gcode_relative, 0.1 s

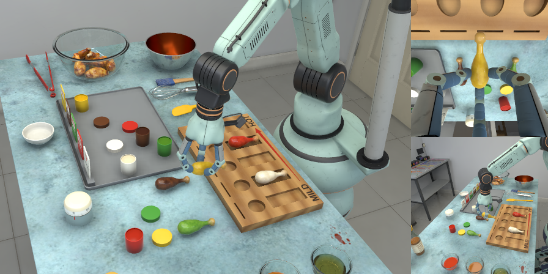R 425 181 102, 9 0 -100, 50 87 5, 31, tips 0 -23 146, 20 12 146, -20 12 146. Base. Camera 822 978 871, -36 -71 -61, -91 41 7

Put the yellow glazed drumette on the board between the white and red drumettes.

G91 G1 X-22.4 Y-6.9 Z0.8 A0.0 B0.0 C0.0 S15.6
